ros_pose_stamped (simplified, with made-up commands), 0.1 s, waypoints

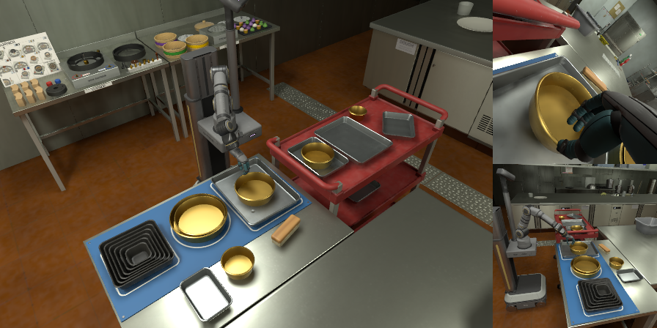R 523 -185 891, 5 0 -100, 100 1 5, 24, tips 13 21 104, 18 57 105, 3 57 105. Base. Camera 1553 -833 1990, -63 41 -66, 58 82 -5
pose: {position: {x: 0.5226, y: -0.1851, z: 0.8912}, orientation: {x: 0.703, y: 0.711, z: 0.016, w: 0.018}}
gripper: {position: 0.0236}
thumb: {thumb_x: 0.0128, thumb_y: 0.0212, thumb_z: 0.1044}
index: {index_x: 0.0179, index_y: 0.0575, index_z: 0.1051}
middle: {middle_x: 0.0032, middle_y: 0.0572, middle_z: 0.1051}
base: {forward: 0.0000, left: 0.0000, turn_left: 0.000}

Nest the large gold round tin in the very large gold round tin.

pose: {position: {x: 0.5238, y: -0.1847, z: 0.8840}, orientation: {x: 0.703, y: 0.711, z: 0.016, w: 0.018}}
gripper: {position: 0.0245}
thumb: {thumb_x: 0.0128, thumb_y: 0.0213, thumb_z: 0.1044}
index: {index_x: 0.0180, index_y: 0.0571, index_z: 0.1042}
middle: {middle_x: 0.0032, middle_y: 0.0571, middle_z: 0.1051}
base: {forward: 0.0000, left: 0.0002, turn_left: 0.000}
